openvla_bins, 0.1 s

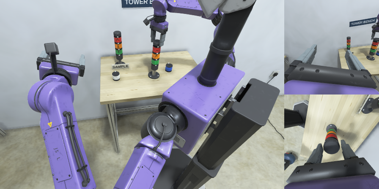R 91 -319 913, -3 69 72, -69 -53 49, 59. L -257 -128 507, -22 -66 72, 91 12 39, 94. Base. Camera 1541, 3 -69 -72

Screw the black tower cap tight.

128 128 128 129 98 97 161 128 128 128 128 128 128 255 128 128 128
